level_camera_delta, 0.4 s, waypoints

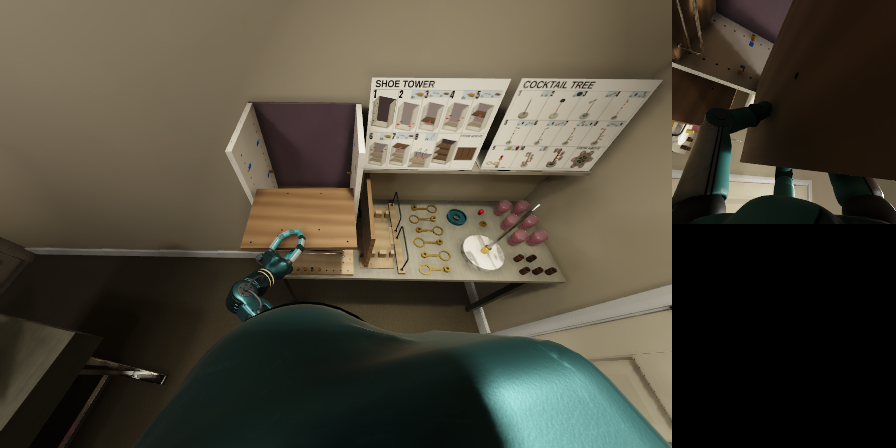R -118 604 372, 51 -16 85, -2 -99 -17, 7, tips 0 -24 152, 4 2 151, -6 3 147. Base. Head -23 56. Camera 931, 0 83 56, 100 0 0

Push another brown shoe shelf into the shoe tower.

R500500648485501501525t500536479i466480462m527483472 B500500500
